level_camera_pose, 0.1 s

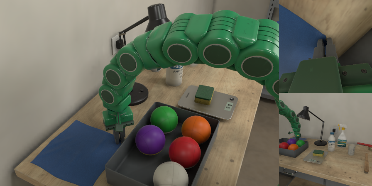R -77 689 697, 0 100 0, 95 0 31, 8. Camera 703, 0 58 82, 100 1 0
R481672424500600500595500531008

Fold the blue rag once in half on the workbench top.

R480673424500600500595500531003
